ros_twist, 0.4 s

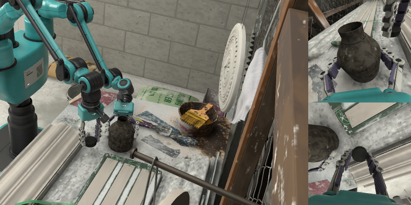R 628 -433 83, 1 0 -100, -63 -78 -1, 46. L 721 -338 56, 30 -89 -34, -95 -32 0, 98. Camera 1082 -1419 994, -18 81 -55, 95 30 12

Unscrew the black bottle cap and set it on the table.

right_twist: {linear: {x: 0.000, y: 0.001, z: -0.096}, angular: {x: 0.00, y: 0.00, z: 0.00}}
right_gripper: {position: 0.033}
left_twist: {linear: {x: 0.000, y: 0.000, z: 0.000}, angular: {x: 0.00, y: 0.00, z: 0.00}}
left_gripper: {position: 0.088}
